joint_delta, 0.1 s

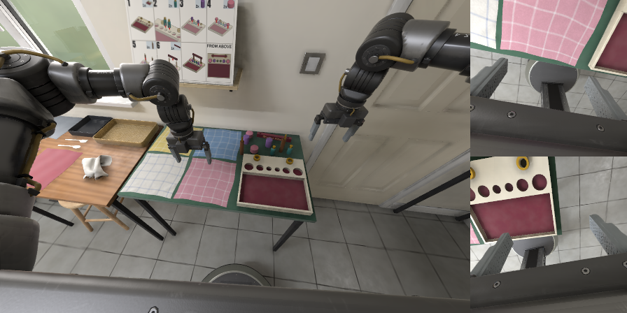R joints 115 35 -111 90 -84 21 143, 563 -306 1074, 0 0 -100, 0 -100 0, 110. L joints 103 28 -102 106 -77 13 -16, 499 177 997, -5 -7 -100, -7 -99 8, 110. Torso joints 752. Base. Head 3 49. Camera 129 4 1446, 66 3 -75, 5 -100 0

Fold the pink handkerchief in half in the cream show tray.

L490508482463506483679500 B500500500
